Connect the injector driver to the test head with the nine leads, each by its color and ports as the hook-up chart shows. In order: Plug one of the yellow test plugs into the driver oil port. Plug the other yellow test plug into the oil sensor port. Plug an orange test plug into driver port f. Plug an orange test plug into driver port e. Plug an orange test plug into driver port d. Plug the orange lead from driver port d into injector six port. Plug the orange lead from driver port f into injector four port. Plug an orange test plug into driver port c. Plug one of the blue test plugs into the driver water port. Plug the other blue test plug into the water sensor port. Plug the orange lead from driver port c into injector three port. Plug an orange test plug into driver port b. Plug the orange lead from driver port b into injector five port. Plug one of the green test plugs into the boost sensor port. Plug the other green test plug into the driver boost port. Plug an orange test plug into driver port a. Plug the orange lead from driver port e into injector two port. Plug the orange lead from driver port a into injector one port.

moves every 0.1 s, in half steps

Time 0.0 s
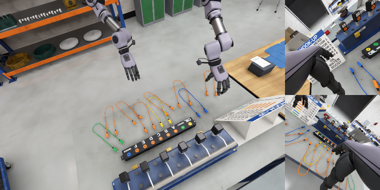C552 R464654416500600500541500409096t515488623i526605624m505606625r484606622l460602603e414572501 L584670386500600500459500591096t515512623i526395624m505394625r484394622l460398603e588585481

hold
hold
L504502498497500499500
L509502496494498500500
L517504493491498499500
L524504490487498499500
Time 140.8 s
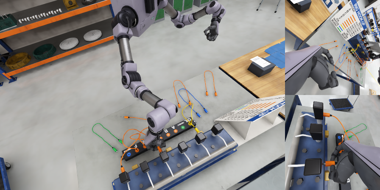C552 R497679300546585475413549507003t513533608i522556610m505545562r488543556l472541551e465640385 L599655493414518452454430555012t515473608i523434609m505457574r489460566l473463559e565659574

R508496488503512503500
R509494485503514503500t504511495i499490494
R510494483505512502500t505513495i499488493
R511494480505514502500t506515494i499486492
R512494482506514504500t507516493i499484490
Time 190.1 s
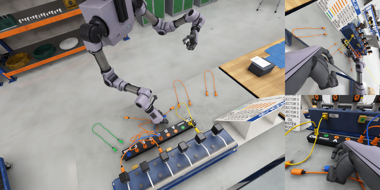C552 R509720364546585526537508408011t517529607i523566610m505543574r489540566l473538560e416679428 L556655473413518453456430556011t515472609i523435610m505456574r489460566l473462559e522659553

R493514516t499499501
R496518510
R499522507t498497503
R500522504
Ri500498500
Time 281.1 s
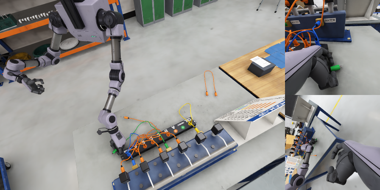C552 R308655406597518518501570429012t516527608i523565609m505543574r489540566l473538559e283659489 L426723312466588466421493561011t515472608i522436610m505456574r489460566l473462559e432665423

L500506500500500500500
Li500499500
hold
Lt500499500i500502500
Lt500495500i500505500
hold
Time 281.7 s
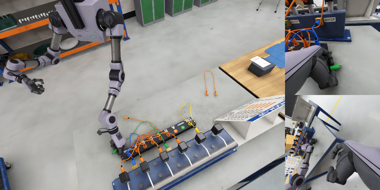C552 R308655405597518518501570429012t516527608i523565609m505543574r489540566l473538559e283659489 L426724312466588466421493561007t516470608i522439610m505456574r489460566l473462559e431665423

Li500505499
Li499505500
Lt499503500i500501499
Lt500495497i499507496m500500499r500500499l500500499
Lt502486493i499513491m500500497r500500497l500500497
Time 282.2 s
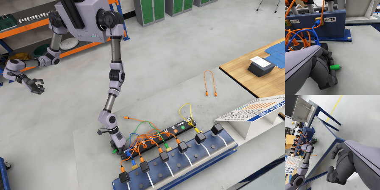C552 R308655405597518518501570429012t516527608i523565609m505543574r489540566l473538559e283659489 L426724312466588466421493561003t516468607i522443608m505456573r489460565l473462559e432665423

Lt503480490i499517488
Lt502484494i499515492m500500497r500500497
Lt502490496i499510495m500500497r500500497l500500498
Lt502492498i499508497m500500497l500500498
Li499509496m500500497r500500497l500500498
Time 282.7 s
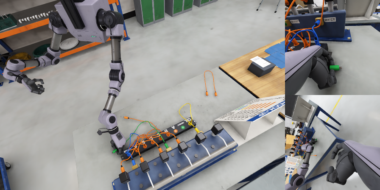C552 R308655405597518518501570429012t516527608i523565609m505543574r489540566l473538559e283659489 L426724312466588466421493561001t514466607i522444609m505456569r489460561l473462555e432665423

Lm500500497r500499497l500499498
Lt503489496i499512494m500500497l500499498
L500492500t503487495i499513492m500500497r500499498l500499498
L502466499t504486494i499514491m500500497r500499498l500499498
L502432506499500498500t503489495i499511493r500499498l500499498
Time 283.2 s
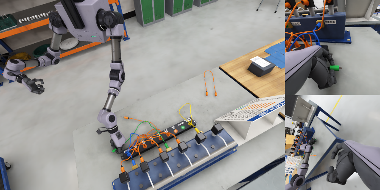C552 R308655406597518518501570429012t516527608i523565609m505543574r489540566l473538559e283659489 L426719312466588466421493561001t514466608i522444609m505456564r488458557l473461552e432665424

L503404523498500494500t503492497i499509495m500499498
L501402551493498488500t503490496i499510494r500499499l500499499
L505416582489496479500t503488495i499511493
L517432601489490472500t504487494i499513492
L538444605490486470500t504485493i499514491
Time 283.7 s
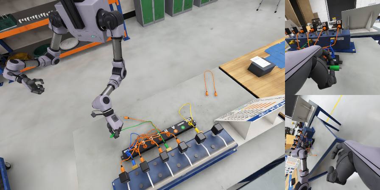C552 R308655406597518518501570429012t516527608i523565609m505543574r489540566l473538559e283659489 L429697330483589458418511556002t513466608i522444609m505455562r488457556l472460551e431674440

L556452596492482469500t504484492i499515490
L572458587494482468500
L582460581495482467500
L590462574498482464500t505484493
L595464569499482461500
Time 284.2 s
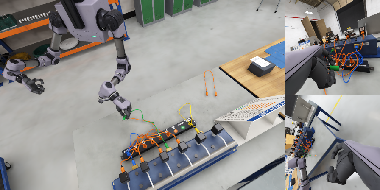C552 R308655406597518518501570429012t516527608i523565609m505543574r489540566l473538559e283659489 L451685352517587454418539542001t513466607i522444609m505455562r488457556l472460551e438679459

L595472565501484461500
L600480561506488457500
L606490554509490449500t505485493i499514491
L611494546512492445500
L611492535515496442500
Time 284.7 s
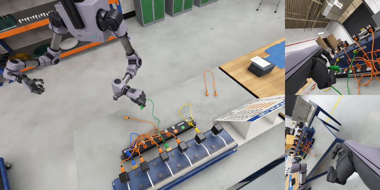C552 R308655406597518518500570429012t516527608i523565609m505543574r489540566l473538559e283659489 L480681367557574463438568540001t513466608i522444609m505455562r488457556l472460551e460677470

L617488524518498439500t504489496i499511494
L617484511518502437500t504494498i500507497
L617482496519506436500
L613484480523512439500
L608490463528518441500t502493497
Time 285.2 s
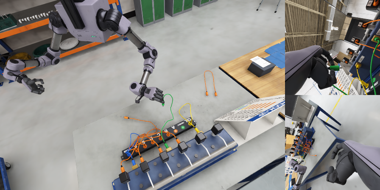C552 R308655406597518518500570429012t516527608i523565609m505543574r489540566l473538559e283659489 L512676366587537469486581557002t514467608i522444610m505455562r488457556l472460551e492663471

L607504444535528447500
L590518429543536461500t502491497i499509495
L570530418552544473500t502490496i499510494
L549544420557548486500t503489495i499511493
L535564436559546498500t503488495i499512493
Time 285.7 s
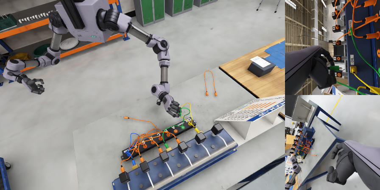C552 R308655405597518518501570429012t516527608i523565609m505543574r489540566l473538559e283659489 L532683346582529450533548582002t513467608i522444610m505455562r488457556l472460551e512643462

L529574454553536502500t504487494i499513492
L529572471532520504500t504486494
L526566483
L510552494
L500536496t504487494
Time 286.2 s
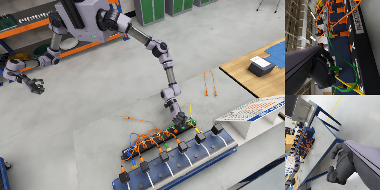C552 R308655406597518518501570429012t516527608i523565609m505543574r489540566l473538559e283659489 L538699341575540447543532585001t513466608i522444610m505455562r488457556l472460551e510643455

L497520497t503488495i499512493
L498508496t503492497i499508495
Lt503494498i500506497
hold
L498500501
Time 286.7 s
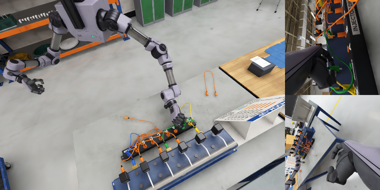C552 R308655406597518518501570429012t516527608i523565609m505543574r489540566l473538559e283659489 L538701340574541447543532585002t513467608i522444610m505455562r488457556l472460551e508645454

hold
hold
L502504499500500506500
L503508497503500512500
L505508496503500512500
L505508496503500512500
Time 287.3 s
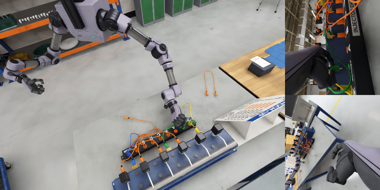C552 R308655406597518518501570429012t516527608i523565609m505543574r489540566l473538559e283659489 L538702340572546448541534585002t513467608i522444610m505455562r488457556l472460551e509645453

L505508496503500514500
L505508496505500513500
L503512497
L500516500
L499514503
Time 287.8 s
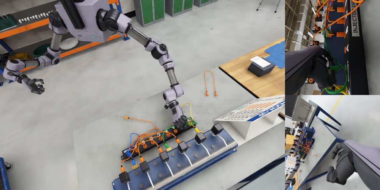C552 R308655405597518518501570429012t516527608i523565609m505543574r489540566l473538559e283659489 L539706339568553449538535586002t513467608i522444610m505455562r488457556l472460551e508645451

L498508501
L493502505
L487500510
L482502514
L483502516
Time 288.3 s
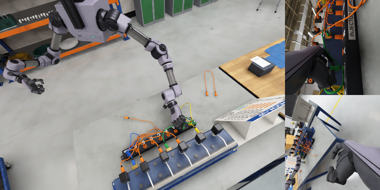C552 R308655406597518518501570429012t516527608i523565609m505543574r489540566l473538559e283659489 L536707341568553449538534586002t513467608i522444610m505455562r488457556l472460551e508645453

L480500515498500501500
L484500513
L495500504
L509500494
L515500490
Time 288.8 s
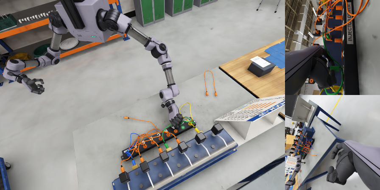C552 R308655406597518518501570429012t516527608i523565609m505543574r489540566l473538559e283659489 L534707343568553449538535586002t513467608i522444610m505455562r488457556l472460551e508646456

L514498488
L515500490
L513500490
hold
L503498497
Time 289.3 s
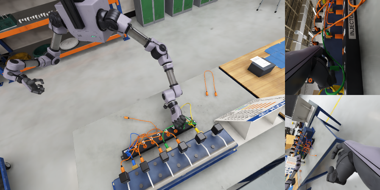C552 R308655405597518518501570429012t516527608i523565609m505543574r489540566l473538559e283659489 L538707340568553448538535586002t513467608i522444610m505455562r488457556l472460551e508645452

L500498500
hold
hold
hold
L500498500500500496500
L500496500501500493500
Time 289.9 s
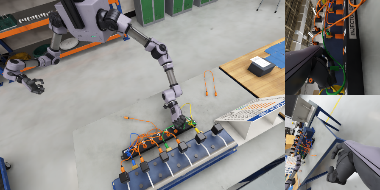C552 R308655406597518518501570429012t516527608i523565609m505543574r489540566l473538559e283659489 L538706340568552449538535586002t513467608i522444610m505455562r488457556l472460551e508645453

L498502501
L499510503498500501500t503493497i500508496
L499514503491500506500t503489496i499510494m500500501
L498514505486500508500i499511494
L498516505485500510500t503488495i499512493
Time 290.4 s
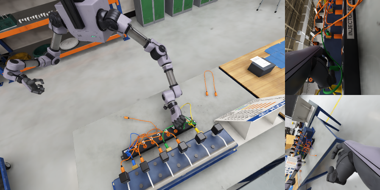C552 R308655405597518518501570429012t516527608i523565609m505543574r489540566l473538559e283659489 L537708341568550446538540584002t513466608i522444610m505455563r488457556l472460551e507647452

L500518506483500511500t505486494i499514492
L500520506483500511500t506484493i499516490m500500499
L499524507483500511500t506483491i499517488
L497524508489500509500t507481490i499519487
L496524510t508480490i498521486
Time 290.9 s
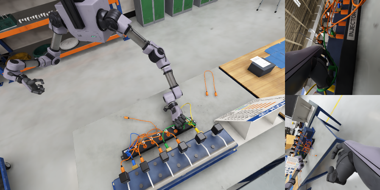C552 R308655405597518518501570429012t516527608i523565609m505543574r489540566l473538559e283659489 L537710341563547438534555576000t509464607i522444609m505455562r488457556l472460551e503650450

L497518510
hold
L499516509t510481490
hold
hold
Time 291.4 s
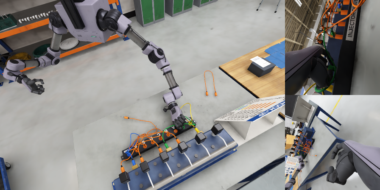C552 R308655405597518518501570429012t516527608i523565609m505543574r489540566l473538559e283659489 L537711340563547438533556576000t508462607i522444610m505455562r488457556l472460551e502651450

hold
L500504504521498487500t509484491i499519487m500500501r500500501l500500501
L499494498539498478500t506493496i499509494m500501505r500502504l500501504
L499494498529500482500t504503500i500497498m500501509r500503507l501503506
L499494498512502493500t504507501i501492500m500499508r500501506l500501505
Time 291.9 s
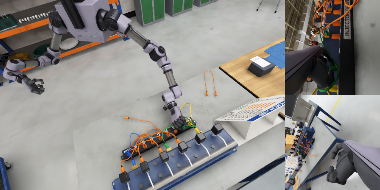C552 R308655406597518518501570429012t516527608i523565609m505543574r489540566l473538559e283659489 L537710341568551447537538585001t511465608i522443609m505456567r488459559l473461554e505648451

Lt505507501i501492500m500500506r500501507l500501505
Lt505506501i501493501m500500504r500500507
Lt502502500i500498500r500501504
Li500501500r500500501
Lt499499500r500500499
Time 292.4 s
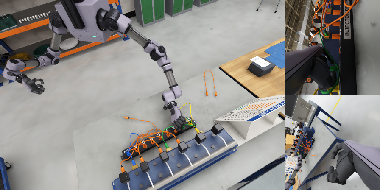C552 R308655406597518518501570429012t516527608i523565609m505543574r489540566l473538559e283659489 L537710340568551447538537585011t516472608i522436609m505456574r489460567l473462559e506648451

L495494504t500501500i500499500
L485484510499500498500t500501500
L481462512
L483434511
L487412510497498503500
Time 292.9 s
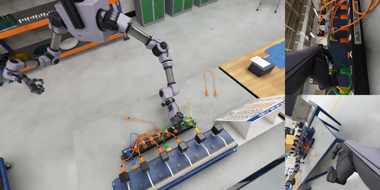C552 R308655406597518518501570429012t516527608i523565609m505543574r489540566l473538559e283659489 L534699343568551447538537585012t516473608i523434609m505456574r489460567l473462559e510643457

L487408510494492513500
L483426511488482529500
L483458516479474545500
L483486522473468556500
L483500528475466560500
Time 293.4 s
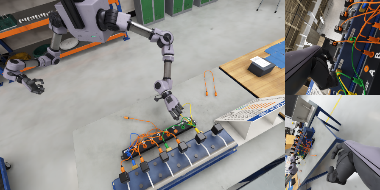C552 R308655406597518518501570429012t516527608i523565609m505543574r489540566l473538559e283659489 L529687347557566451503558581012t516473608i523434609m505456574r489460566l473462559e519630460

L482506529479468556500
L486506523486474545500
L491504515490484528500
L497502508496492512500
L499502503499498503500
